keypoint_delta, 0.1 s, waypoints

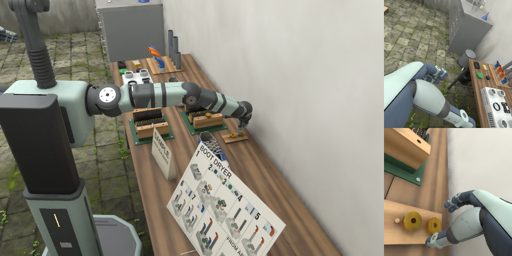R 245 914 1260, 0 100 -1, 27 1 96, 59, tips 12 3 106, 20 74 105, 5 75 105, -8 34 56. L -814 517 1437, 84 42 34, 50 -38 -78, 81, tips 13 10 103, 18 -89 104, 3 -89 105, -11 -90 102. Base. Camera 967, 0 59 81, 100 -1 0

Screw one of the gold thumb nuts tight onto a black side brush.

R501508499501501506500500496t500500498i500498500m500492500r500500501 L500500500500500500500500500 B500500500
